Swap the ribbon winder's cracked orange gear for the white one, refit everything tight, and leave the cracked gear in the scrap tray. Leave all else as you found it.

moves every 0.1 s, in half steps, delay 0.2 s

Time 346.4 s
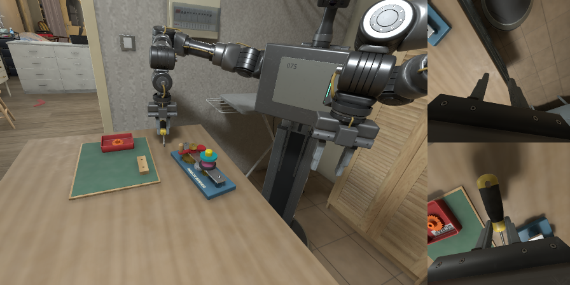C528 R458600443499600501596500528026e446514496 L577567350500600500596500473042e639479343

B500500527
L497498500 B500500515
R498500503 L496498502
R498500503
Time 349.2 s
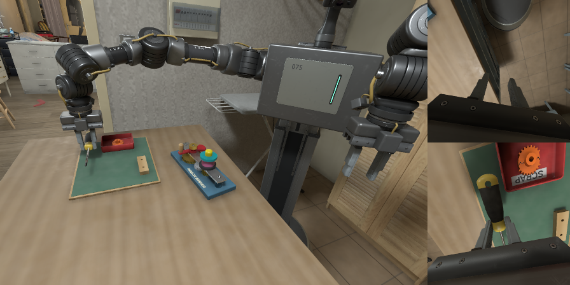C528 R401599410499600501592500538026e451518445 L589567348500600500599500483042e649479346

hold
R502518501502500501500
R502538501504498501500
R499552502506498502500
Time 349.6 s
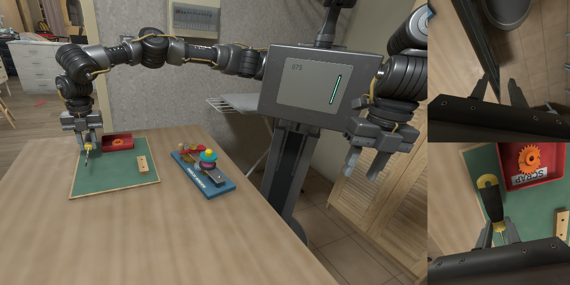C528 R401600410499600501592500538026e451518444 L589567348500600500599500483042e649479346

R498552499
R498542499
R500526500
R499510502
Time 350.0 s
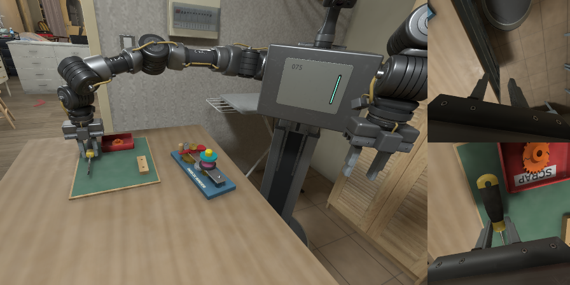C528 R401610410498600504592500539026e452525441 L589567347500600500599500483042e649479346

hold
hold
hold
R502500501500500500520
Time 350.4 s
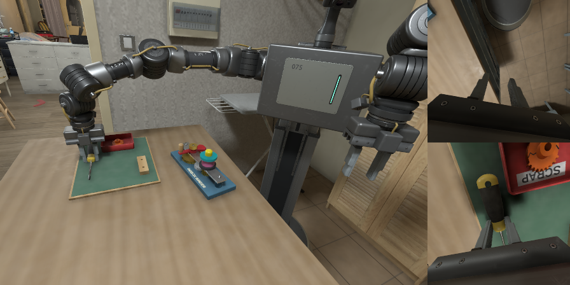C528 R400612410498600504592500539026e452526441 L589567348500600500599500483042e649479346

hold
hold
R500498500
hold
hold
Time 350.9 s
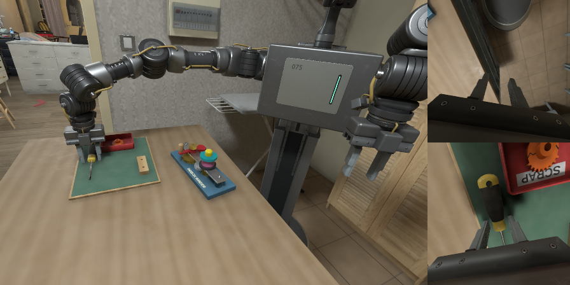C528 R400612410498600504592500539046e452526442 L589567348500600500599500483042e649479346

hold
hold
R500476500
R504452501
R522430501
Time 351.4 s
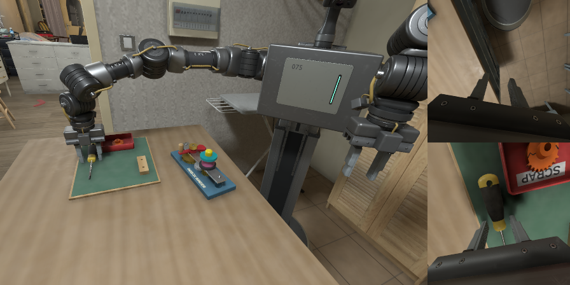C528 R400612410498600504592500539046e452525441 L589567348500600500599500483042e649479346

R547426504500500500503
R580452505498500499500
R604488505497500498504e476474599
R619512506497500498500e481492585
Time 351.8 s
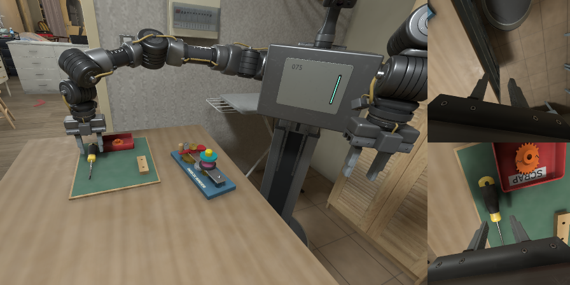C528 R406599410498600504592500539048e448515453 L589567347500600500599500483042e649479346

R624518505497500498500
R619520506498500496500
R610518504498500496500
R585514504498500496500
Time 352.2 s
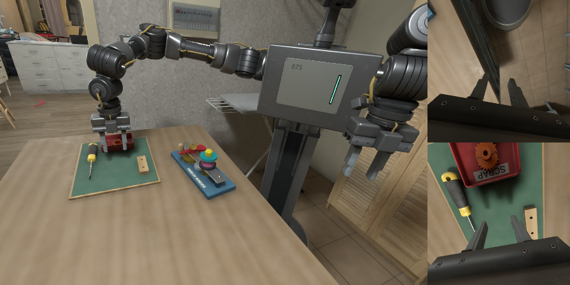C528 R428601412498600502592501539050e445515467 L589567348500600500599500483042e649479346

R558510505
R530508502
R516506502
R506502499
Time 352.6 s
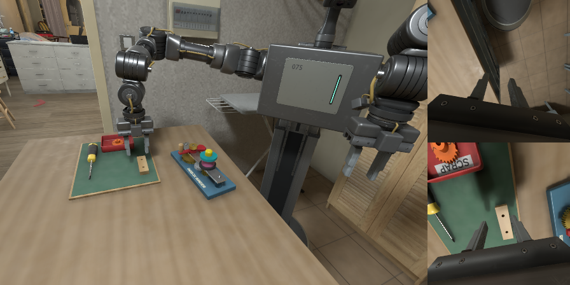C528 R443603412499600500592500539050e445516470 L589567348500600500599500483042e649479346

hold
hold
hold
R500512503
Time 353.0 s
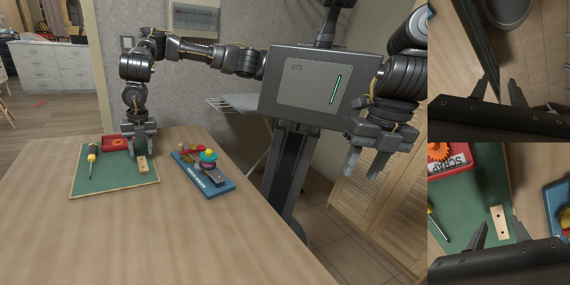C528 R444603412500600500592500539050e445516470 L589567348500600500599500483042e649479346

R499524504
R498536506
R498536503
R500532503
R500522500
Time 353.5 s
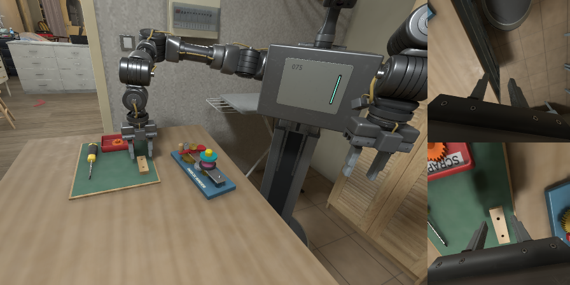C528 R444609413500600501592500539050e445519469 L589567348500600500599500483042e649479346

hold
R500504500
hold
R502500501500500500460
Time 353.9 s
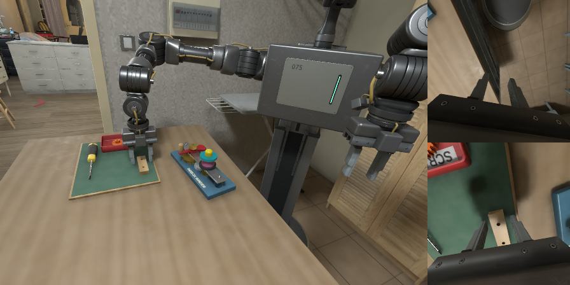C528 R444612413500600501592500539050e444520469 L589567348500600500599500483042e649479346

R500498500500500500460
R500498500500500500460
R500500500500500500460
R502500501500500500470
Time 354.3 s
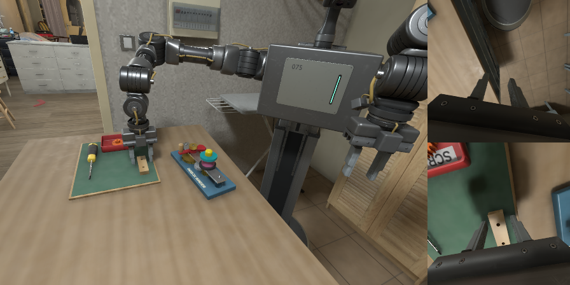C528 R444612413500600501592500539037e444520469 L589567348500600500599500483042e649479346

hold
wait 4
R488500499
R471500499e500492500
R448500497
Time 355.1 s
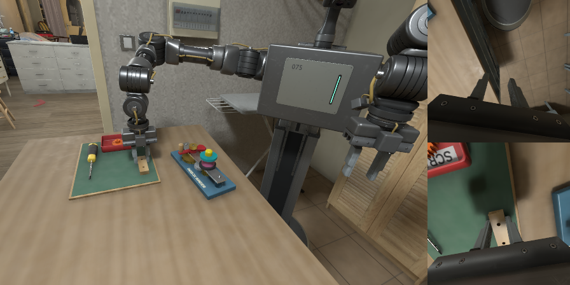C528 R444612413500600501592500539030e444520469 L589567348500600500599500483042e649479346

R434500497
R426500497499500502500
R424500497
R422500496
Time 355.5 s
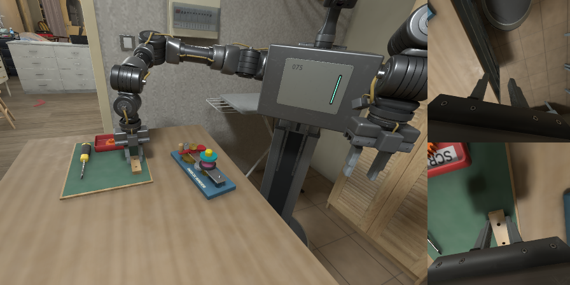C528 R433612413501600500592499540030e445520467 L589567348500600500599500483042e649479346

R425500495
R425500495
R426500497
R429500496
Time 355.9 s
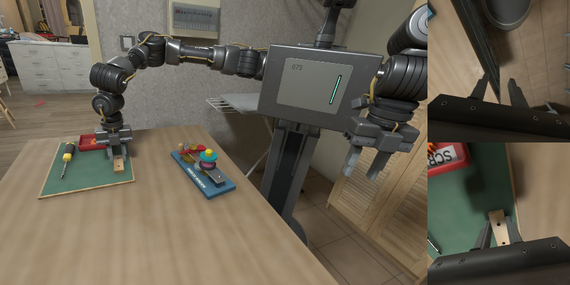C528 R420612412501600500592499540030e446521461 L589567348500600500599500483042e649479346

R438500498
R452500498
R467500498500500503520
hold
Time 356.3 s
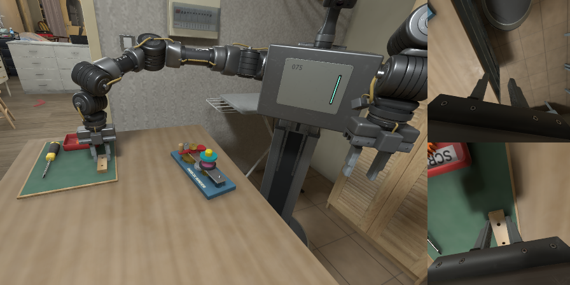C528 R407612411501600500592499540030e448523452 L589567348500600500599500483042e649479346

R493500500
hold
hold
hold
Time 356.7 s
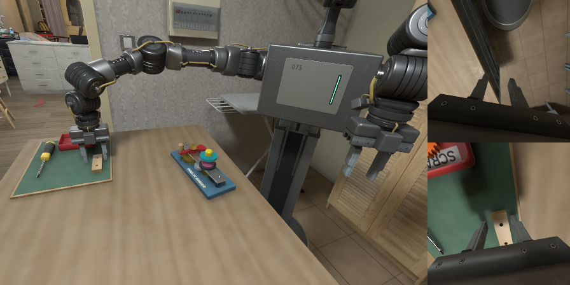C528 R404612411500600500592500540050e449524450 L589567348500600500599500483042e649479346

hold
R500476500
R504450501
R517424504e496442529
R536414511e493436551
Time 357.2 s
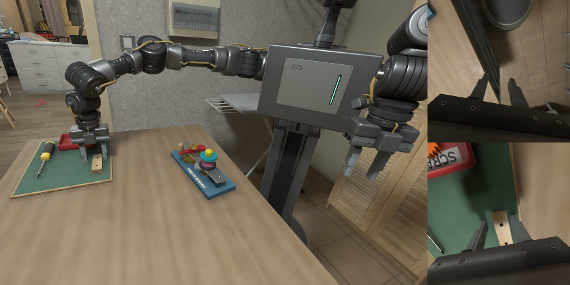C528 R404610411500600500592500540050e448521451 L589567347500600500599500483042e649479346

R559416517
R577424523
R583434525e494462577
R581440524e499464563
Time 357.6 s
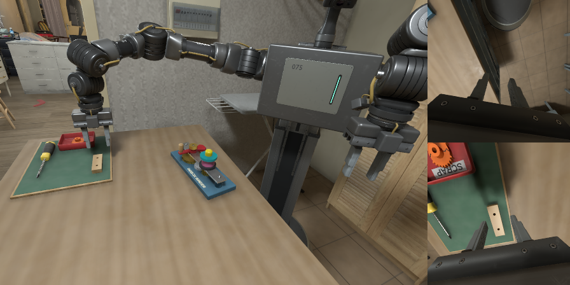C528 R412594413499600500592501540050e447510464 L589567348500600500599500483042e649479346

R565454519e504462542
R545470512e506470526
R524486507
R510494503
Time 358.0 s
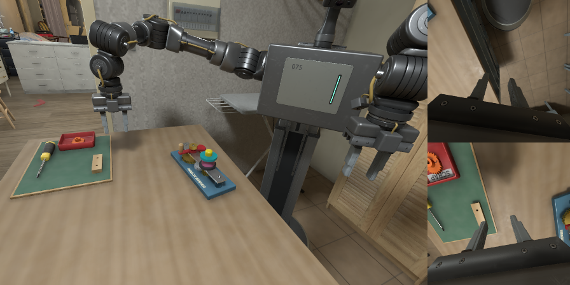C528 R426583418499600500592501540050e447504474 L589567348500600500599500483042e649479346

hold
hold
hold
hold
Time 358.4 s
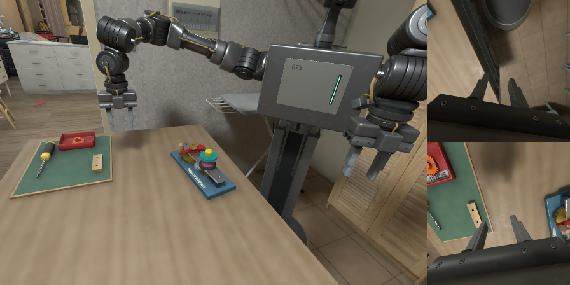C528 R428582418500600500592500540050e447503474 L589567348500600500599500483042e649479346

hold
hold
hold
hold
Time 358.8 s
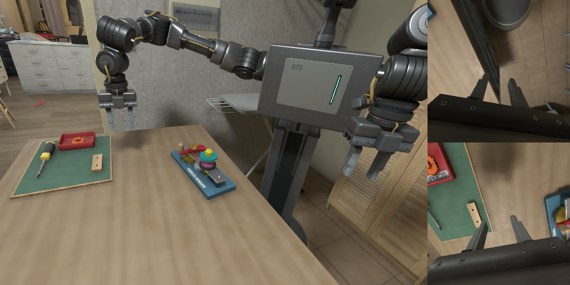C528 R428582418500600500592500540050e447503474 L589567348500600500599500483042e649479346

hold
hold
hold
hold
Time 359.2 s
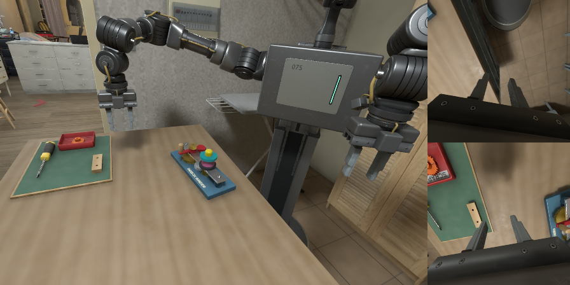C528 R428582418500600500592500540050e447503474 L589567348500600500599500483042e649479346

hold
hold
hold
hold
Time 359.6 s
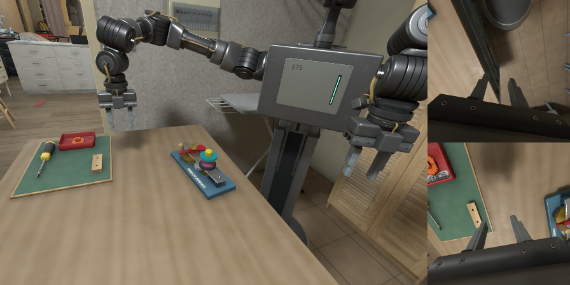C528 R428582418500600500592500540050e447503474 L589567348500600500599500483042e649479346

done
